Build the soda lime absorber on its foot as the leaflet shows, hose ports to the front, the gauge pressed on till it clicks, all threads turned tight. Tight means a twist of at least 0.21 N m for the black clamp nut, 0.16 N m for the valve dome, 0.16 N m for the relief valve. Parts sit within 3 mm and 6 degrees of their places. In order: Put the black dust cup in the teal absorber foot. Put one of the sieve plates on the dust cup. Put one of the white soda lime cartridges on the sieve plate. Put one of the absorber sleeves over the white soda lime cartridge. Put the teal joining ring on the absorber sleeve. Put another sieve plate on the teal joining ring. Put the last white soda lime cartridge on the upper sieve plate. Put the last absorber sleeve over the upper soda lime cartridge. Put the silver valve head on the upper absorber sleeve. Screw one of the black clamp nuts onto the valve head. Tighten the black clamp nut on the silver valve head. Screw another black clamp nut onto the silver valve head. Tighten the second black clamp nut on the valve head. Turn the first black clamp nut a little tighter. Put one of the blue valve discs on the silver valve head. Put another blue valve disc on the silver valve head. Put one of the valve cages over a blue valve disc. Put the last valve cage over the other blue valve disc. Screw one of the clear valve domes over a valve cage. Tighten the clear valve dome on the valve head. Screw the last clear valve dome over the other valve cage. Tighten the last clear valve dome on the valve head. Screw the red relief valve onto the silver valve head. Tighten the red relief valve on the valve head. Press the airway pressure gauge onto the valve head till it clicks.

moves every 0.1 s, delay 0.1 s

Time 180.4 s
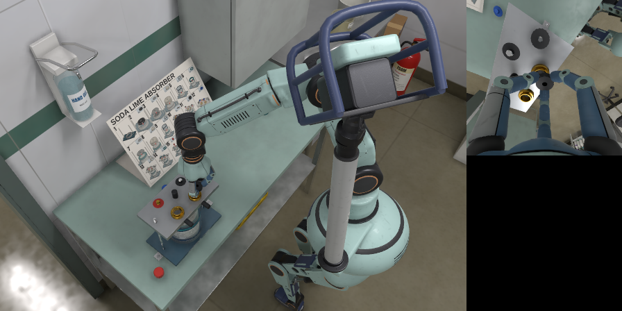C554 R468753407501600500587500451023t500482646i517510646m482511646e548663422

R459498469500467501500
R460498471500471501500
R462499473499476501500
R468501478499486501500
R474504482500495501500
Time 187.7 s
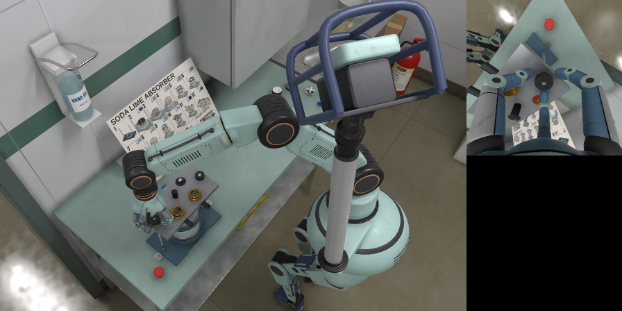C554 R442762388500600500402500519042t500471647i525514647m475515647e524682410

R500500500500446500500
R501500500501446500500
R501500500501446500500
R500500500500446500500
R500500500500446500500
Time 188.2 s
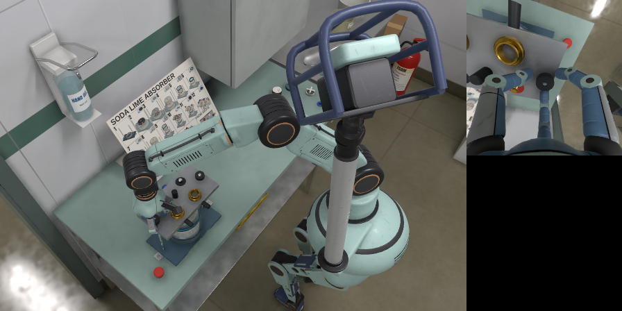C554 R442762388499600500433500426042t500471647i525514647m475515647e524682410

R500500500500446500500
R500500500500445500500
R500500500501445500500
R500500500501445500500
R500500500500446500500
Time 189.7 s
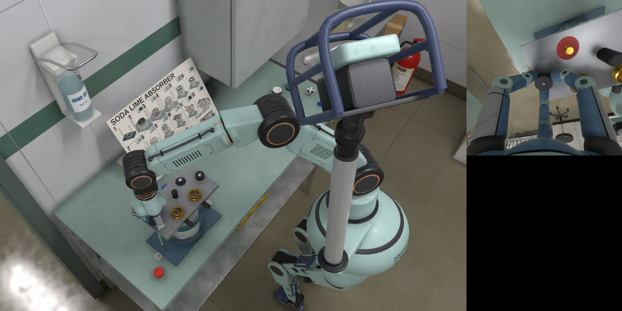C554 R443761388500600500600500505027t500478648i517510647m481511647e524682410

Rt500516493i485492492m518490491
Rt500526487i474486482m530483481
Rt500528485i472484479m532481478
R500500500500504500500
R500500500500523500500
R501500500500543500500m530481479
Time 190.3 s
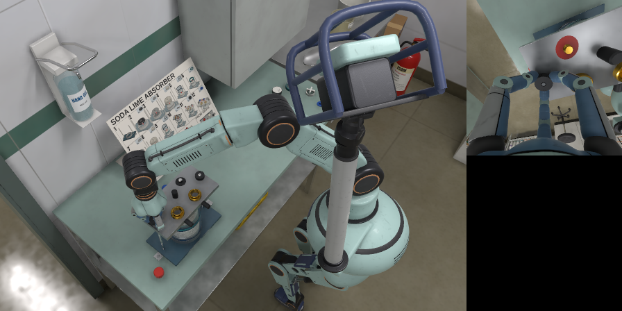C554 R442761388500600500599500490022t500480647i516509646m483511646e524682410

R501500500500553500500t500527484i470483477m532480477
R500500500500554500500t500530482i467482473m535478473
R500500500500555500500t500533479i464480469m538476468
R500500500500555500500t500534478i463479467m539475466
R500500500500554500500i463479466
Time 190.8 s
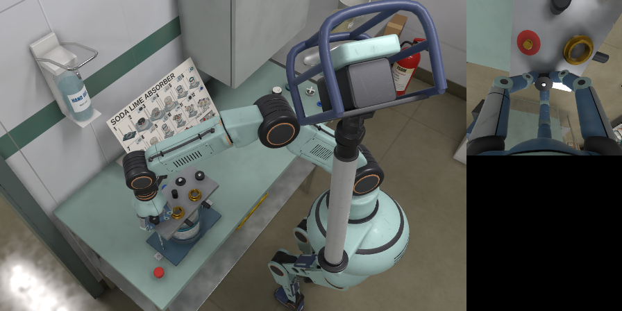C554 R443762388500600500543500410022t500481646i515509646m483511646e524682410

R500500500500554500500
R500500500500555500500
R500500500500555500500
R500500500500554500500
R500500500500555500500
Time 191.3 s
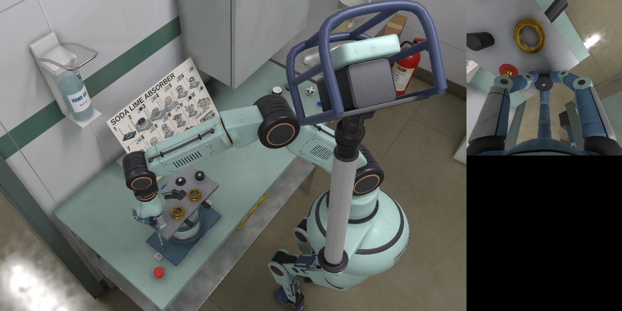C554 R443762387500600500445500417022t500481646i515509646m483511646e524682410

R499500500500555500500
R499500500500555500500
R500499501499555501500
R500500501499555501500
R500500501500554500500
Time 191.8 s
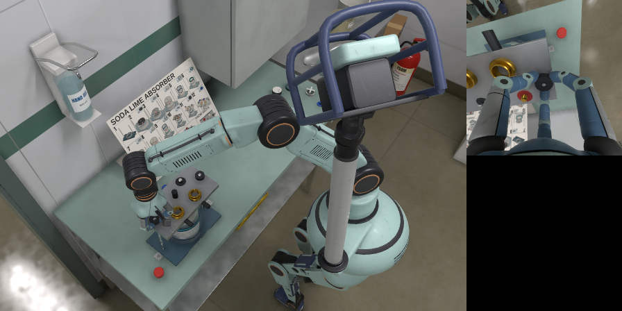C554 R442762387499600500400499505022t500481646i515509646m483511646e524682410

R500500501500554500500
R500500501500554500500
R500500501500555500500
R500500501500556500500
R501500501500555500500
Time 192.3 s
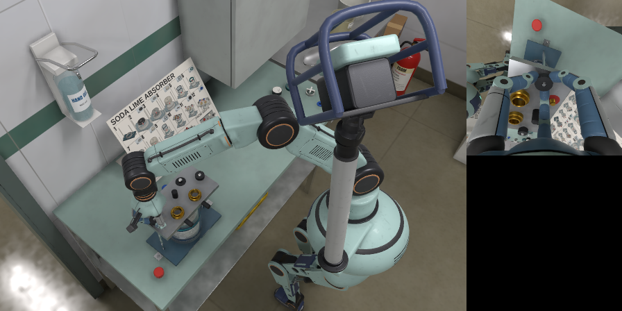C554 R442762387500600500454500589022t500481646i515509646m483510646e524682410

R501500501500554500500
R501500501500554501500m538475466
R501500501500554501500
R501500501500555500500
R501500501500555500500
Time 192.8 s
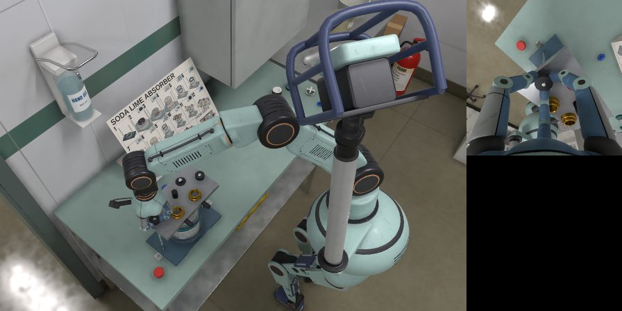C554 R442762388500600500553500585022t500481646i515509646m483510646e524682410

R501500500500550500500t500527485i469483476m530479477
R501500500500531500500t500510496i488493494m512492494
R501500500500512500500t500499500i501500500m500501500
R500500500500502500500t500497500i503501500m498502500
R500500500500495500500t500496500i504503500m496502500
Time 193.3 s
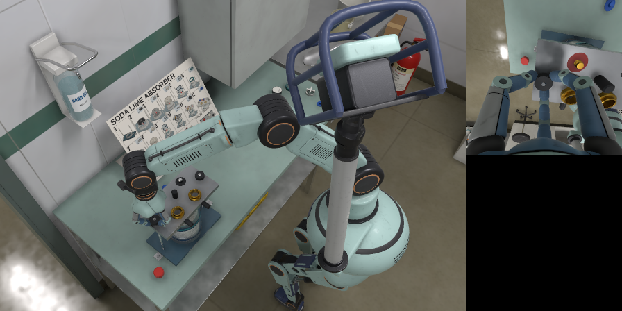C554 R442762388500600500587500550027t500478647i518509647m481512647e524682410

R500500500500476500500t500492499i508506499m492504499
R500500500500457500500i507505500m494503500
R500500500500448500500t500496500
R500500500500445500500
R500500500500446500500t500501500
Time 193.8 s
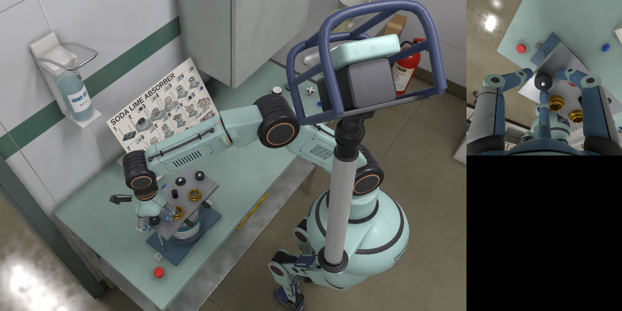C554 R442762388500600500528500596043t500470647i525515646m475515647e524682410

R500500500500446500500t500501500
R500500500500445500500
R500500500500445500500
R500500500500446500500
R500500500500446500500
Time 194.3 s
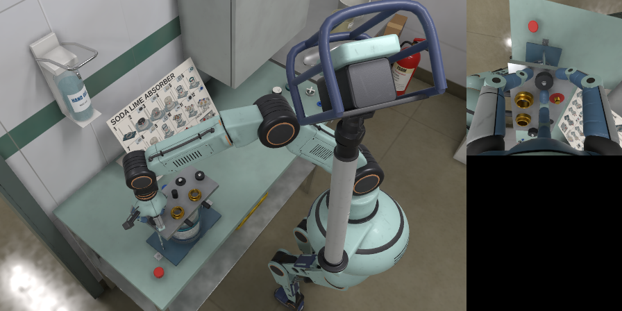C554 R442762388500600500432500573042t500471647i525515646m475515647e524682410

R500499500500446500500
R500499500500445500500
R500500500500445500500
R500500500501446500500
R500500500501446500500
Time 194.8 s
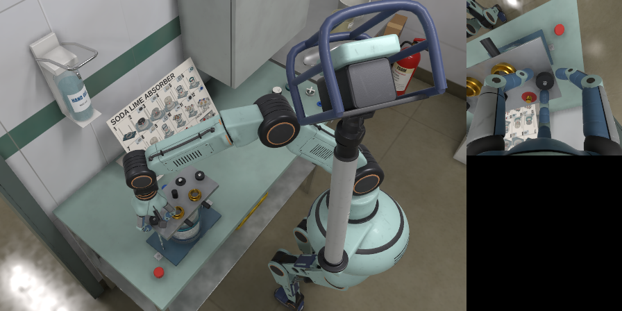C554 R443762388499600500402500479042t500471647i525515646m475515647e524682410

R500500499500446500500
R500500500500446500500
R500500500500446500500
R500500500501446500500
R500500500501446500500
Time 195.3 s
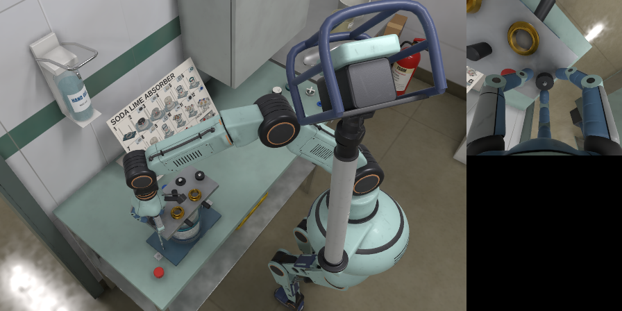C554 R442761388499600500468500405042t500471647i525515646m475515647e524682410

R500500500500445500500
R500500500500445500500
R500500500500446500500
R500500499501446500500
R500500500501445500500
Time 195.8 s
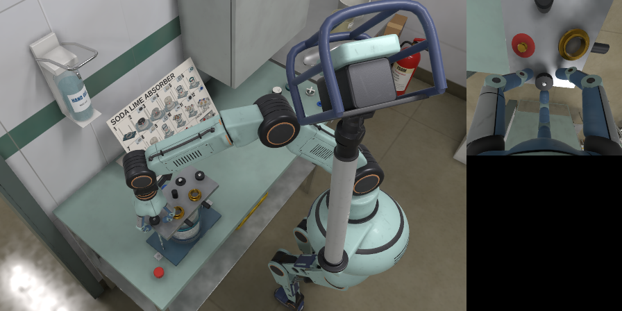C554 R442761388500600500565500424042t500471647i525515646m475515647e524682410

R500500500500445500500t500505500i496498500m504497500
R500500500500446500500
R500500500500449500500t500505500i496498500m504497500
R500500500500469500500t500505500i496497500m504498500
R500500500500489500500t500505500i496497500m504498500
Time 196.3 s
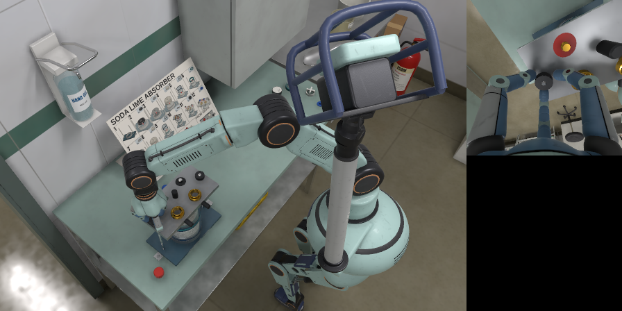C554 R442761388500600500600500502031t500478647i521512646m479512647e524682410

Rt500505500i496497500m505498500
R500500500500500500500t500500499i496498500m505497500
Rt500499499i498499500m500500499
Rt500515494i485491492m516491491
R500500500t500528486i471483479m530483478
Rt500535478i462478467m539478466
R501499500500504500500t500531480i465479471m536479470
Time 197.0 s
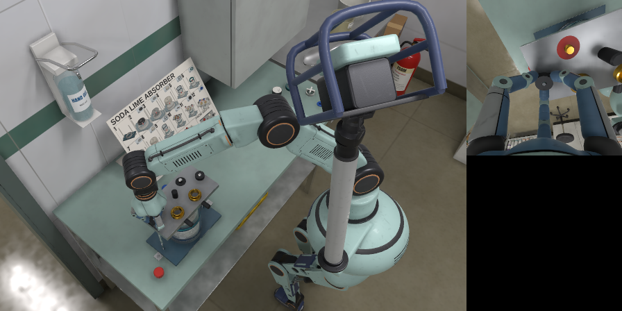C554 R442762388500600500600500504022t500481646i516510646m483510646e524682410

R501499500500523500500t500525486i471482479m530482479
R501499500500543500500t500527484i469482476m531481476
R501499500500553500500t500530482i465481472m534478472
R501499500500555500500t500533479i463479468m537477468
R501499500500555500500
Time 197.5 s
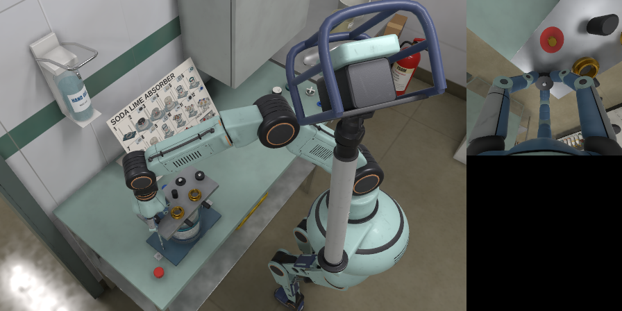C554 R442762388500600500582501443022t500482646i517509646m484510646e524682410

R501499500500555500500
R501499500499554500500t500532479
R501499500499554500500
R501499500500555500500
R501499500500554500500
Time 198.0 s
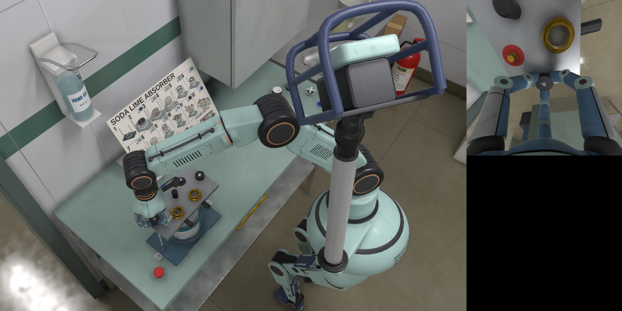C554 R442762388500600500493500400022t500482646i517509646m484511646e524682410

R501499500500555500500
R501499500499555500500
R501499500499555500500m536476468
R500499500500555500500
R500499499500554500500
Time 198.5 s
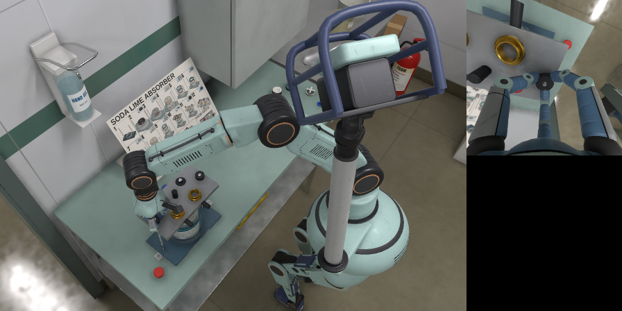C554 R443762388500600500411500455022t500482646i517510646m484511646e524682410

R500499500500554500500
R500499500500554500500
R500499500500555500500
R500499500500554501500
R500499500500555501500
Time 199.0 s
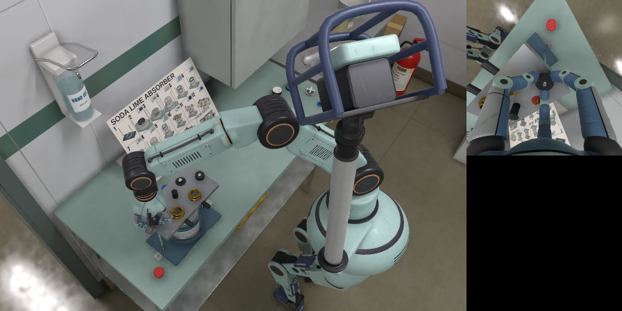C554 R442762387500600500416500554022t500482646i517510646m484510646e524682410

R500499500500555500500i462479467m536476468
R500499500500554500500
R500499501500554500500
R501499501500555501500
R501499501500555501500
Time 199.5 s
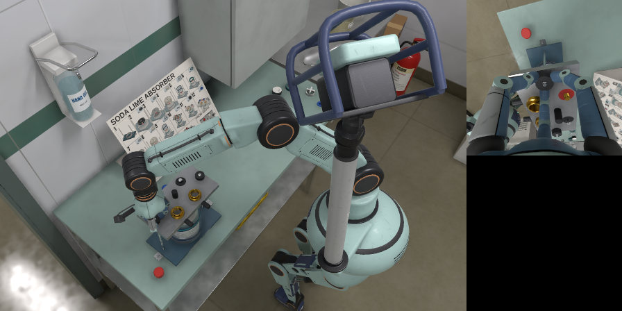C554 R442762387500600500504500600022t500482646i516510646m483510646e524682410

R501499500500554500500
R501499500500554500500
R501499501500551500500t500525486i470483477m529480478
R501499500500531500500t500509496i488493494m511493494
R501499500500511500500t500499500i501500500m499500500
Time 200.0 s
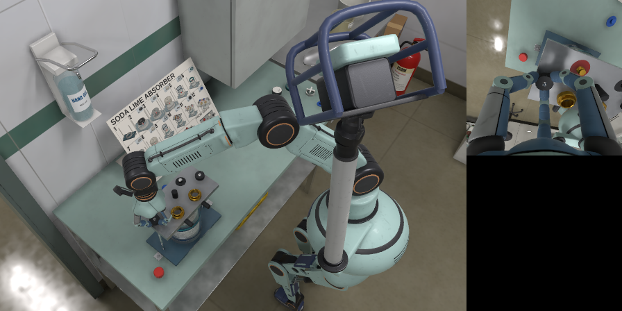C554 R442762387500600500584500554022t500481646i516510646m483510646e524682410

Rt500497500i502502500m498502500
R501500500500496500500t500496500i503503500m496502500
R500500500500477500500t500492500i506505500m493504500
R500500500500456500500t500493500i506504500m494503500
R500500500500447500500t500496500i504502500
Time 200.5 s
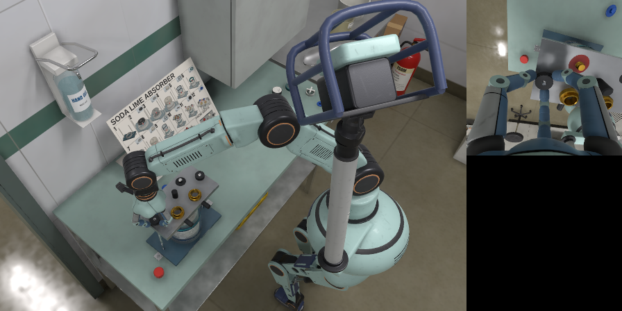C554 R442762387500600500572500570037t500473647i522514646m477514646e524682410

R500500500500446500500
R500500500500446500500
R500500500500446500500
R500500500500446500500
R500500500501446500500
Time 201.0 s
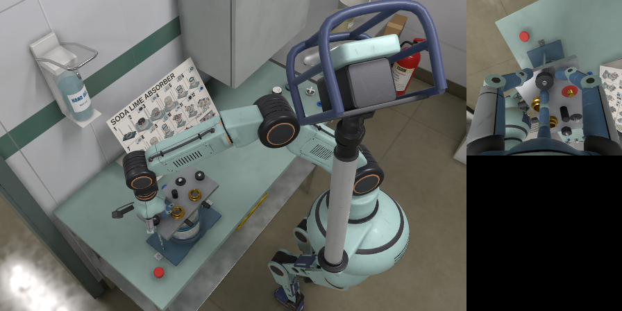C554 R443762387500600500477500597042t500471647i525515646m475515646e524682410

R500500500501445500500
R500500500500445500500
R500500500500446499500
R500500500500446499500
R500500500500445500500
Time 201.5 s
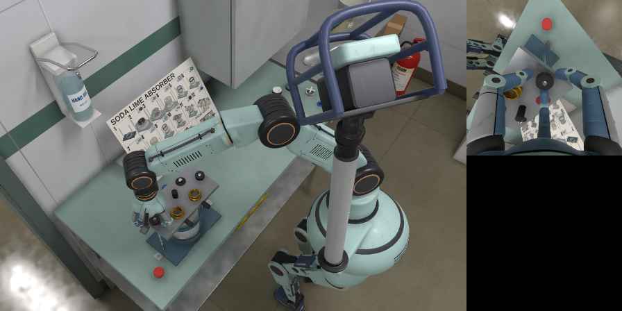C554 R443762387500600500405500531042t500471647i525515646m475515646e524682410

R500500500500445500500
R500500500500446500500
R500500500500447500500
R500499500500446500500
R500500500500445500500
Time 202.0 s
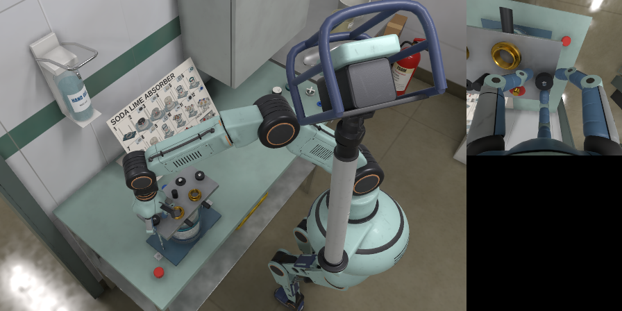C554 R443762387500600500425500434042t500471647i525515646m475515646e524682410

R500500500501445500500
R500500500501446500500
R500500500500446500500
R500500500500445500500
R500500500500445500500
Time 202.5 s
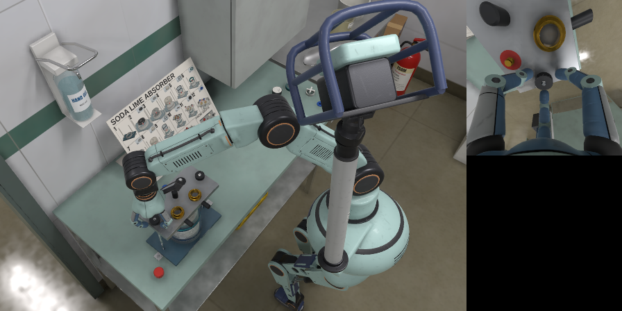C554 R443762387500600500519500402042t500471647i525515646m475515646e524682410

R500500500500446500500
R500500500500446500500
R500499500500445500500t500505500i497498500m503498500
R500500500500445500500
R500500500500449500500t500505500i497498500
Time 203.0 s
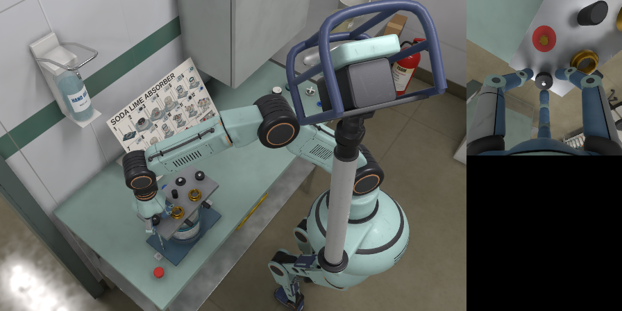C554 R443761387500600500594500466038t500474647i523514646m476514646e524682410

R500500500500469500500t500505500i497498500m503498500
Rt500505500i497498500m503498500
R500500500500498501500t500505500i497498500m503498500
Rt500499500i497498501m503498501
Ri497498500m503498500
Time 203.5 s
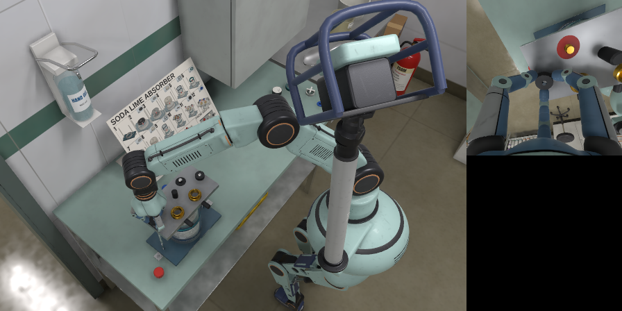C554 R442761387499600500600501504028t500479647i519511646m480511646e524682410

Ri496497500m504498500
Rt500502499i498499499m502499499
Rt500515494i483490491m517491491
R500500500500504500500t500527486i469483477m531483478
R500500500500523500500t500533479i461478466m538478467
R500500500500543500500
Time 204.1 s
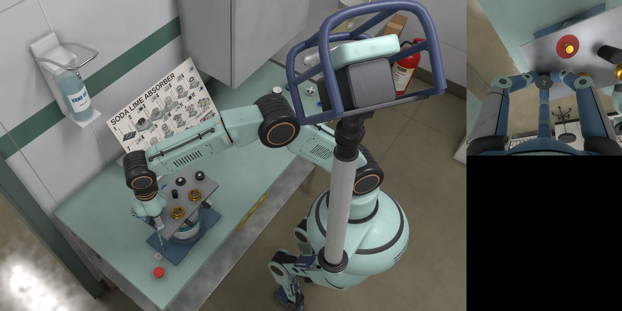C554 R442762387499600500599501489022t500481646i517509646m484510646e524682410

R500499500500552500500
R500499500500555500500
R500499500500555500500
R500499500500555500500
R500499500499554500500
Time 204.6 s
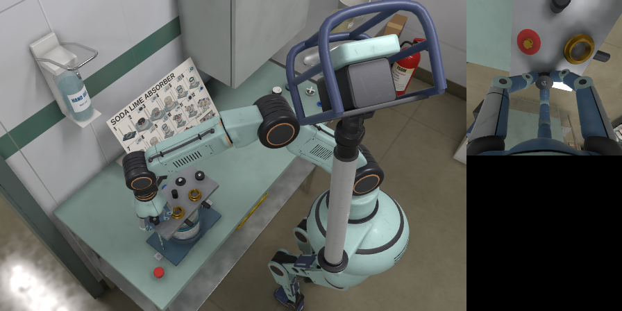C554 R442762387500600501543501410022t500481645i517509646m484510646e524682410

R500499500499554500500
R500499500500554500500
R500499500500555500500
R500499500500555500500
R500499500500554500500
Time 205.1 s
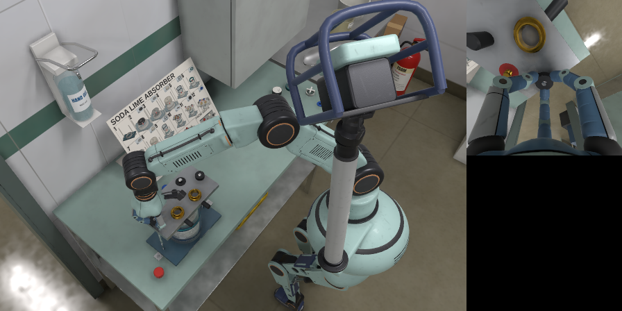C554 R442762387500600500444500417022t500481645i517509646m484510646e524682410

R500499500500554500500
R500499500500555500500
R500499500500555500500i461480467
R500499500500555500500
R500499500500555501500
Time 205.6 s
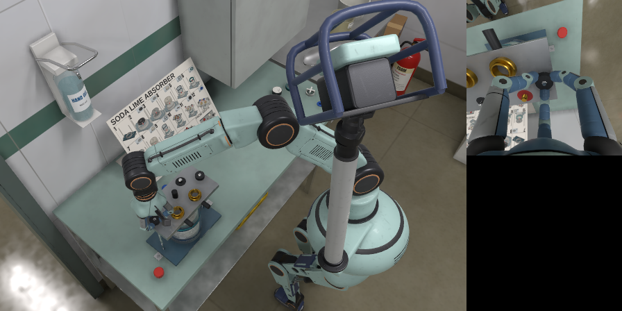C554 R442762387500600501400500505022t500481645i516510646m484510646e524682410

R500499501500555501500
R500499501499555500500
R500499501499554500500
R500499501500554500500
R500499500500555500500
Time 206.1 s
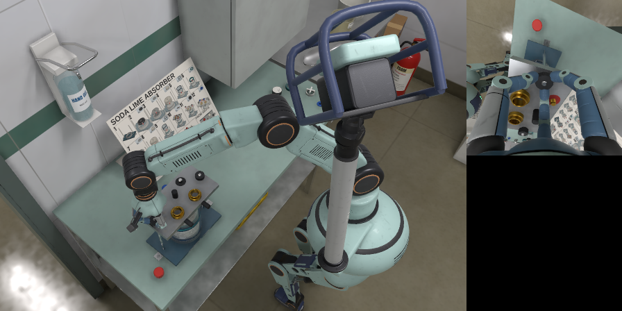C554 R442762387500600500453500588022t500481645i516510646m484510646e524682410

R500499501500555500500
R500499501500555500500
R500499501500554500500
R501499500500554500500
R501499500500554500500
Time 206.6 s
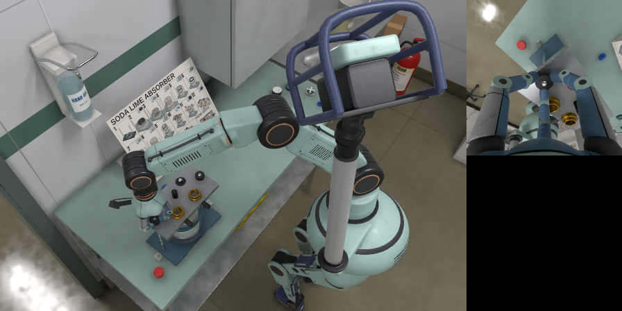C554 R442762387500600500552500585022t500481645i516510646m484510646e524682410

R500499500500551500500t500524487i469483478m530482478
R500499500500532500500t500509496i488494494m511493494
R501499500500512500500t500499500i501500500m499500500
Rt500497500i502501500m498501500
R500500500500496500500t500496500i503503500m496502500
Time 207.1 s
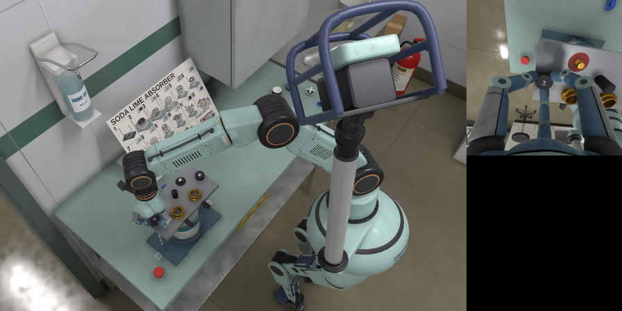C554 R442762387500600500586500550027t500478646i519510647m482511646e524682410

R500500500500477500500t500492500i507505500m493504500
R500500500500456500500
R500500500500447500500t500496500i504502500
R500501500500446500500
R500501500500445500500
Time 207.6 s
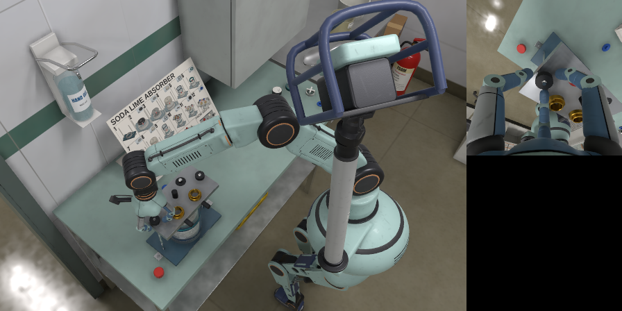C554 R442762387500600500528500596042t500471646i525515646m475515646e524682410

R500500500500446500500
R500500500500446500500
R500500500500446500500
R500500500500446500500
R500500500500446500500
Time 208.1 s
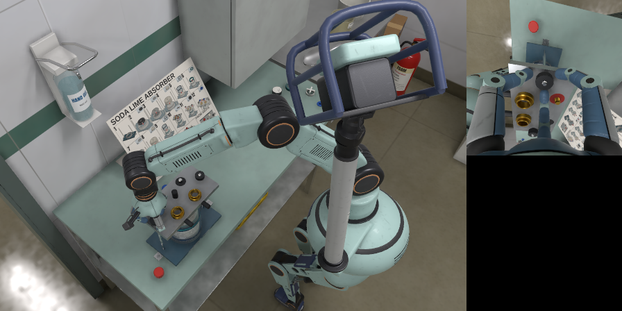C554 R442762387500600500432500573042t500471646i525515646m475515646e524682410

R500500500500446500500
R500500500500445500500
R500500500500446500500
R500500500500446500500
R500500500500445500500
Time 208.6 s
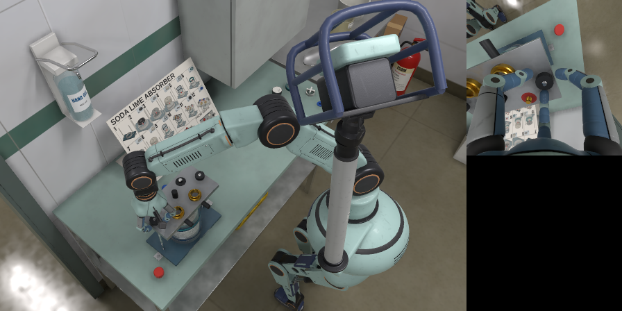C554 R443762387500600500402500479042t500471646i525515646m475515646e524682410

R500500500500446500500
R500501500501446500500
R500501500501445500500
R500500500500445500500
R500500500500445500500
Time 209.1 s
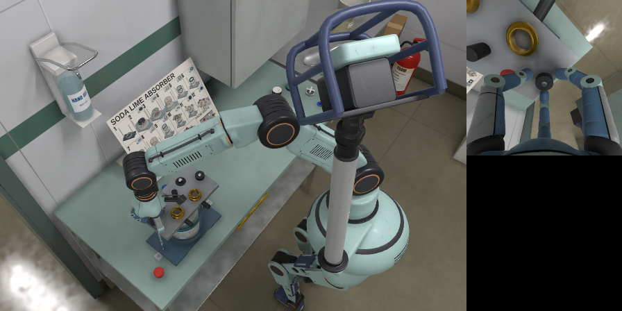C554 R442762387500600500468500405042t500471646i525515646m475515646e524682410

R500500500500446500500
R500500500500446500500
R500500500501446500500
R500500500501445500500
R500500500500445500500
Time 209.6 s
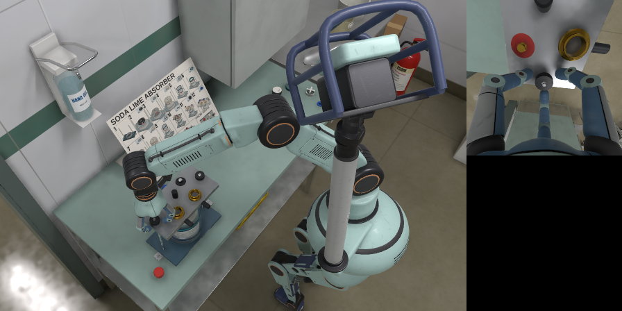C554 R442762387500600500565500424042t500471646i525515646m475515646e524682410

R500500500500446500500t500504500i496497500m504498500
R500500500500446500500
R500500500500449500500i496498500m504498500
R500500500500469500500t500504500i496498500m504497500
R500500500500490500500i496498500
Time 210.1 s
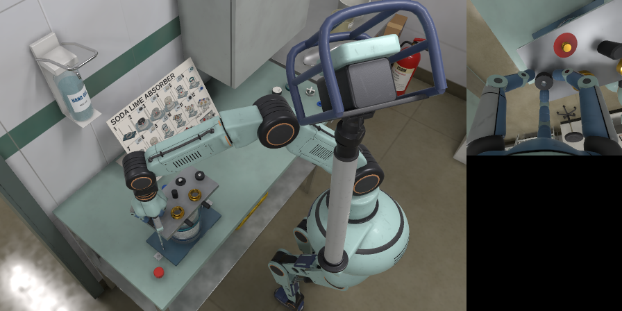C554 R442762387500600500600500502032t500475646i520512647m479512646e524682410

R500500500500498500500t500504500i496498500m504497500
Rt500504500i496497500m504498500
Rt500501500i500499500m502499500
Rt500511495i484491491m515491492
Rt500523487i470483478m529483479
Rt500532480i461478466m538478467
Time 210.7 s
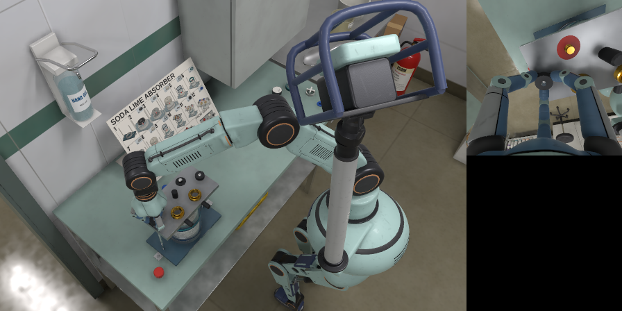C554 R443762387500600500600500504023t500480645i516510646m483509646e524682410

R500500500500504500500
R500499500500523500500t500530481i463478468
R500499500500543500500
R500499500500552500500
R500499500500555500500
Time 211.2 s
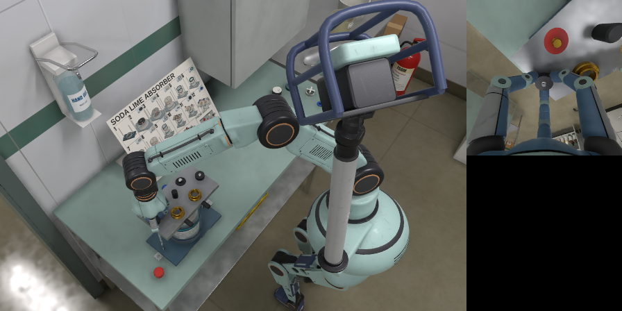C554 R442762387500600500588500452022t500481645i516509646m484510645e524682410

R500499500500555500500
R500499500500555500500
R500499500500554500500
R499499500500554500500
R499499500500554500500
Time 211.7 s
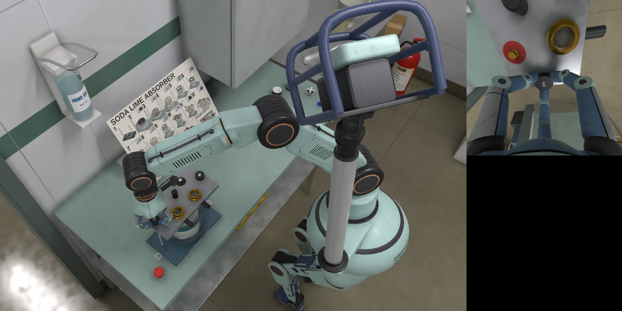C554 R442762387500600500503500400022t500481645i517509646m484510645e524682410

R500499500500554500500
R500499500500555500500
R500499500500554500500
R500499501500554500500
R500499501500555500500
